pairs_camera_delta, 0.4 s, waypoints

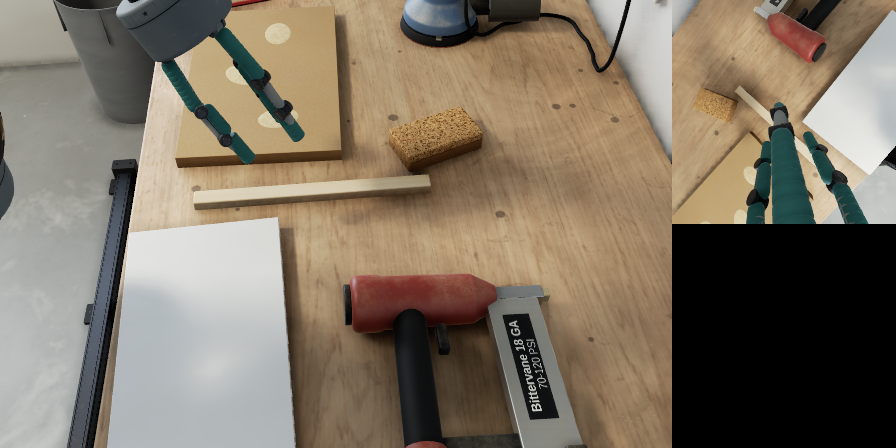R -73 -105 823, 52 66 54, -10 68 -73, 61. Camera 683, -4 -66 -75

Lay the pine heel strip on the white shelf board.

position x=+17 y=+8 z=+31 rotation rx=-7.3 ry=-9.3 rz=-17.5 grip=-8
